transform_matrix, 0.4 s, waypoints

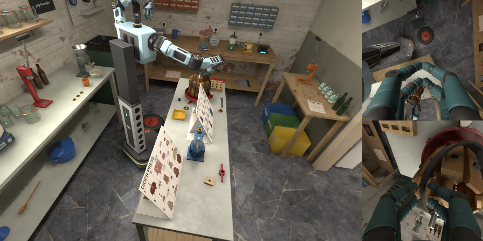R 484 -367 247, 4 59 -80, -75 -52 -42, 19, tips 19 -18 131, 19 18 131, -19 18 131, -19 -18 131. L 371 262 602, 0 0 -100, 96 27 0, 0, tips 19 5 130, 19 -8 131, -19 -7 130, -19 6 130. Base. Camera -816 -1237 1022, 57 49 -66, 69 -73 6
right matrix: 0.665 -0.746 0.037 0.484 -0.614 -0.519 0.595 -0.367 -0.425 -0.418 -0.803 0.247; gripper: 0.019; thumb: 0.019 -0.018 0.131; index: 0.019 0.018 0.131; middle: -0.019 0.018 0.131; ring: -0.019 -0.018 0.131
left matrix: -0.266 0.964 -0.002 0.371 0.964 0.266 -0.001 0.262 -0.001 -0.003 -1.000 0.602; gripper: 0.000; thumb: 0.019 0.005 0.130; index: 0.019 -0.008 0.131; middle: -0.019 -0.007 0.130; ring: -0.019 0.006 0.130
base: 0.000 0.000 0.000

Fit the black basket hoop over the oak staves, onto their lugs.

right matrix: 0.666 -0.745 0.038 0.483 -0.614 -0.519 0.595 -0.367 -0.424 -0.419 -0.803 0.247; gripper: 0.010; thumb: 0.019 -0.013 0.131; index: 0.019 0.013 0.131; middle: -0.019 0.013 0.131; ring: -0.019 -0.013 0.131
left matrix: -0.266 0.964 -0.003 0.371 0.964 0.266 -0.002 0.262 -0.001 -0.003 -1.000 0.602; thumb: 0.019 0.003 0.130; index: 0.019 -0.004 0.129; middle: -0.019 -0.003 0.129; ring: -0.019 0.003 0.129
base: 0.000 0.000 0.001
